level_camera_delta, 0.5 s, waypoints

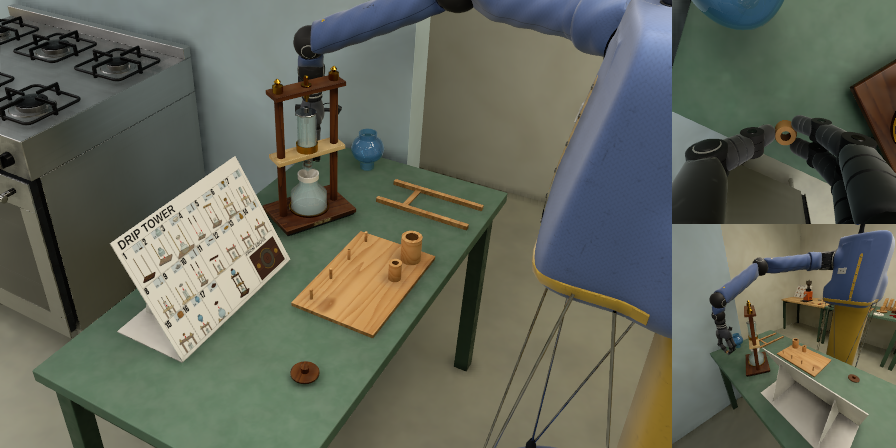R -68 1062 1914, 0 100 0, -10 0 -100, 17, tips 0 -21 176, 15 18 178, -15 18 177. Base. Camera 1136, 0 57 82, 100 0 0

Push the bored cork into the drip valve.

R468326432499496500485t500506498i500495498m500496499 B500500500
